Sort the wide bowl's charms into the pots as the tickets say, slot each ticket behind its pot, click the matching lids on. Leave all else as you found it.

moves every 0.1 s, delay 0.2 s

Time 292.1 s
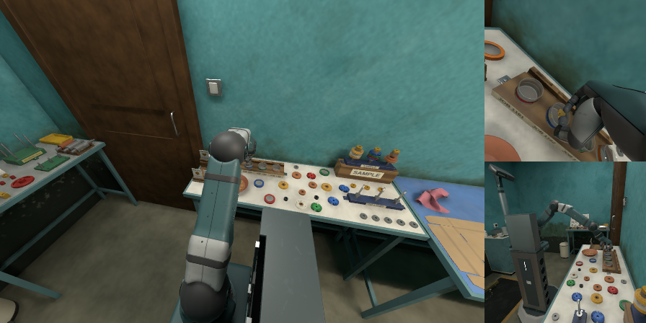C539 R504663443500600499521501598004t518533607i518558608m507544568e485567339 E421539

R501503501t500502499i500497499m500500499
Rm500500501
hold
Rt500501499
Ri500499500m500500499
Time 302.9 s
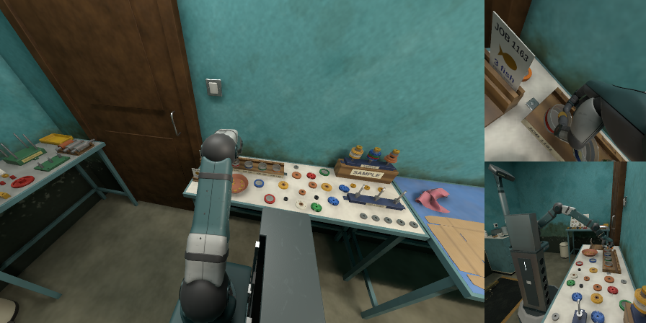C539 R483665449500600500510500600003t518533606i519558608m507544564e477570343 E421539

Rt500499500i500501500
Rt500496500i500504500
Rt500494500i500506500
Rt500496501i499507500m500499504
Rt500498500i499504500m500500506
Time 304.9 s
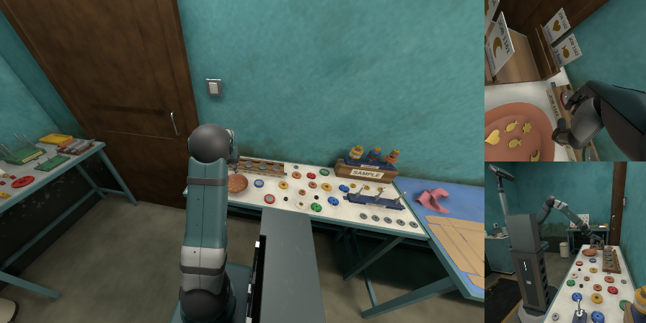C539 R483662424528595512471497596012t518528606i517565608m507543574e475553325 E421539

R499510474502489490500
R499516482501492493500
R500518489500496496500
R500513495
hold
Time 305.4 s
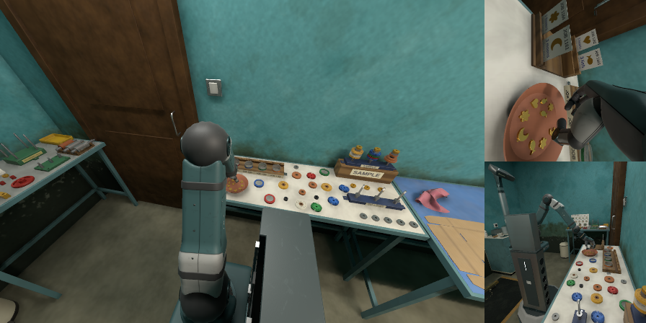C539 R483668413540589520455500589012t518528606i517565608m507543574e474551322 E421539

R500500500500500500500
hold
R500501500t500502500i500499500
R497507499500499500500t500503499i501497499
R494513497t500503500i500498500
R495514498500499500500t500502499i500498499
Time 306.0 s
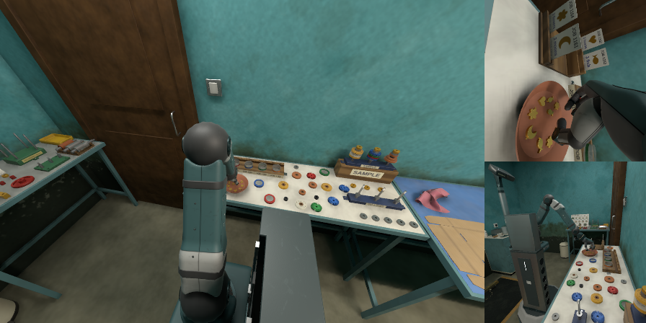C539 R483671412540589521455500589010t518529606i518564608m507543574e474552324 E421539

R498512499t499500500i499500500
R499509499t500501499i501498499
R500506500t500499500i500500501
R500503500t500500501
Rt500500501i500501500
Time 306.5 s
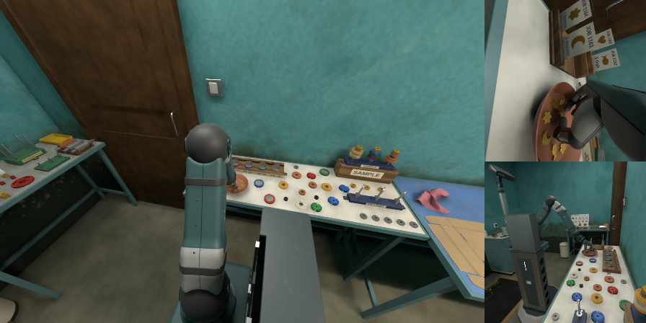C539 R481676411540589521454500589007t518531605i518562607m507543574e474555327 E421539

hold
hold
Rt500505500i500495500
hold
hold
Ri501495500
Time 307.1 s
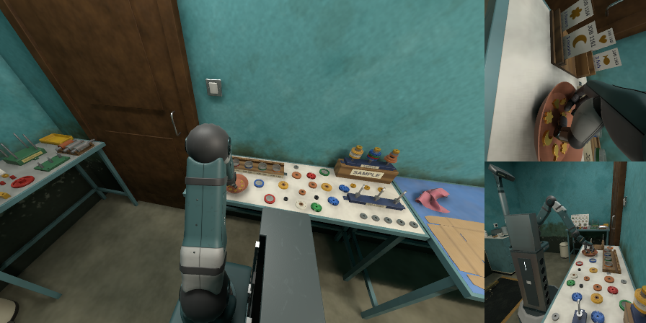C539 R481677411540589521454500589002t518534607i518560608m507544574e474555327 E421539

Rt500501500i501495500
Rt500497500i500499500
Rt500500498i500499498m500500499
Rt501502498i500498498m500500497
Rt501504498i501496498
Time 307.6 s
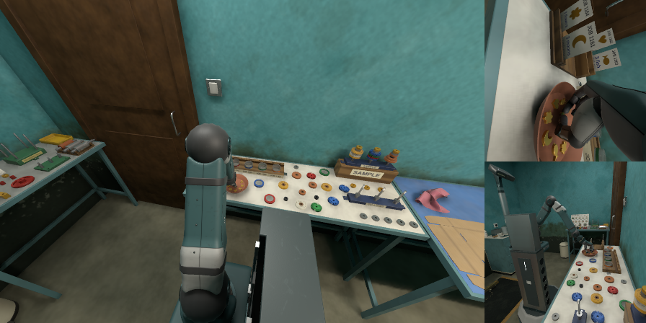C539 R481677411540589521454500589001t517534606i519556608m507544574e474555327 E421539

Rm500500497
R500499500t500503499m500500497
Rm500500497
R500499500m500500497
Rm500500497
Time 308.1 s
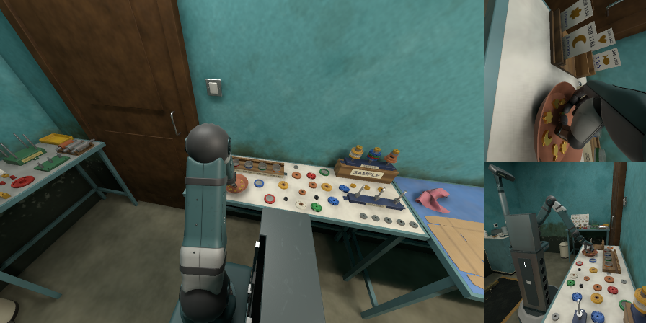C539 R481676411540589521454500589000t518535606i519556607m507544569e474555327 E421539

hold
Rt500504499i500497499m500501498
hold
R500498500
R500496500
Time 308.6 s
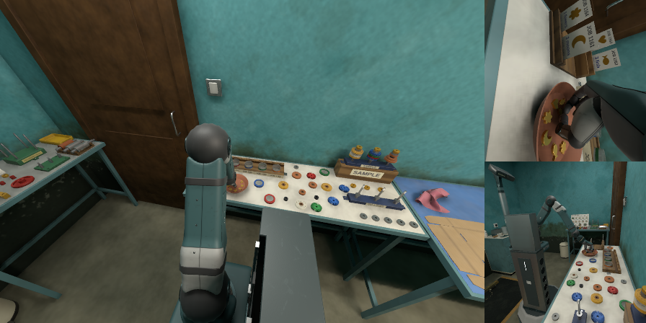C539 R481676411540589521454500589000t518538605i519553606m507544565e474554327 E421539

R500490500500501501500t500502501i500498501m499499509
R500481500499503502500t500503501
R501480500499504503500t500503501
R501489500t500501500i500500501
Rt500502499i500497499
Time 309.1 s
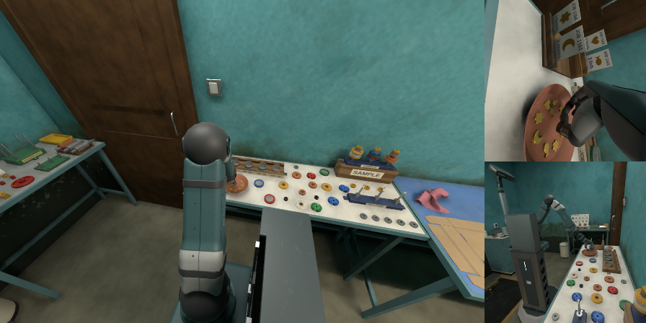C539 R482669411538590519457499590000t518540607i519552608m506543573e474551322 E421539

R500500501t501503498i501496498m500500497
R501500500m500500498
R503501502501498498500t500499499i500501499
R505502503501497496500t500494500i499508500m500500502
Rt500491502i498511500
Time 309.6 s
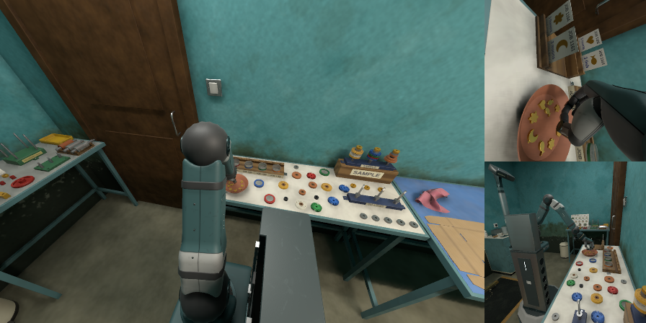C539 R482669412539590519456499590000t518540606i519552608m506543571e474551322 E421539

Rt500492502m500500502
R500500500t500495500i499505500
Rm500500501
R500500500500501501500i500502500
R499500499498504504500i500501500
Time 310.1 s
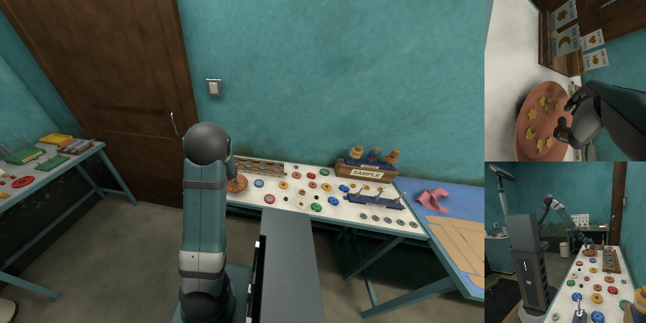C539 R483669412540589520455500589007t518531607i518563608m506543574e474552323 E421539

R499501497496507507500
R498501496495510509500
R497501495495512510500
R497501495494513511500
R498501495494513511500
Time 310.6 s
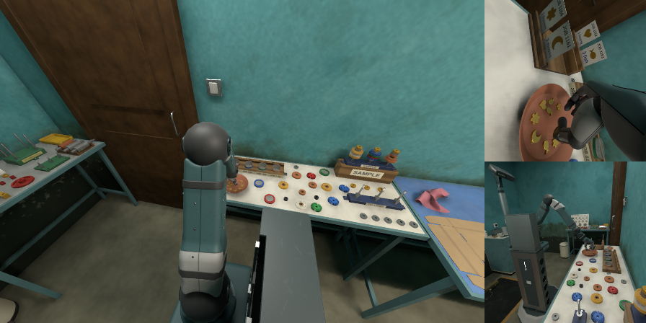C539 R482670410530595509468501595008t518531606i518564608m506543574e474551322 E421539

R498502494494514510500
R498502494494514510500
R498502494494514510500
R498502494494514509500
R498502495494513508500
